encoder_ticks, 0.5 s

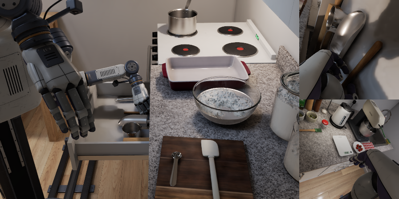R joints 122 12 -87 66 -95 90 -126, 625 -11 549, 0 0 -100, 100 0 0, 96, tips 15 -12 123, 21 106 124, 4 106 125, -13 107 122, -28 104 102. L joints -36 12 74 96 83 -86 -118, 128 589 4, 32 30 -90, -73 68 -3, 12, tips 17 -28 107, 17 -66 108, 6 -43 74, -10 -40 66, -21 -39 59. Torso joints 712. Base. Camera 1110 -230 908, -64 55 -54, 66 75 -2
3439,2179,1054,2794,968,3067,614,96,15,-12,123,21,106,124,4,106,125,-13,107,122,-28,104,102,1637,2182,2885,3140,2989,1072,708,12,17,-28,107,17,-66,108,6,-43,74,-10,-40,66,-21,-39,59,712,0,0,2048

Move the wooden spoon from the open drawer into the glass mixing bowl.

3439,2177,1054,2791,968,3067,613,96,15,-12,123,21,106,124,4,106,125,-13,107,122,-28,104,102,1640,2182,2880,3129,2986,1077,699,12,17,-27,107,17,-65,108,6,-43,74,-10,-40,66,-21,-39,60,711,0,0,2048
